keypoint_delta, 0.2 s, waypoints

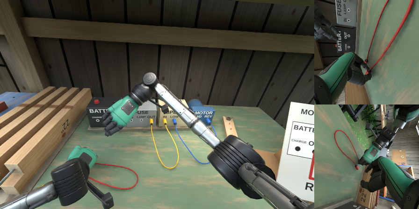R -146 347 386, -62 76 18, -27 1 -96, 16, tips 16 25 124, 15 69 125, 6 43 74, -10 40 66, -21 39 60. L -244 446 285, -63 77 14, -24 -1 -97, 3, tips 15 -34 124, 16 -59 125, 6 -44 66, -10 -40 58, -21 -40 53. Base. Head -18 21. Camera 464, 3 52 86, 100 -6 0

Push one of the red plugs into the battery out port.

R492504494501501503499501495t501500500i500500500m500500500r500500499l500500500 L494482489501501504498501495t501493498i501506498m500500498r500499498l500499499 B500500500 E501500
